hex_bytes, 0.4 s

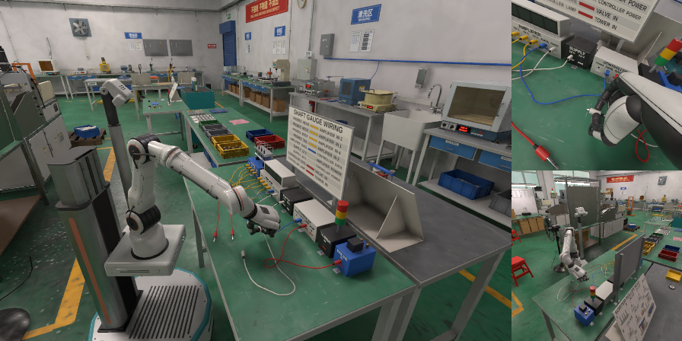R 23 694 876, -11 96 27, 93 0 36, 0, tips 24 52 154, 26 80 156, 9 64 89, -15 60 80, -31 60 72. Base. Camera 1554, 0 42 91, 100 0 0

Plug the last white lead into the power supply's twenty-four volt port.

ABC8B07937B7810B8CFFF80F82B7F37FE7F17FE8008008008068117FA800800800800800800
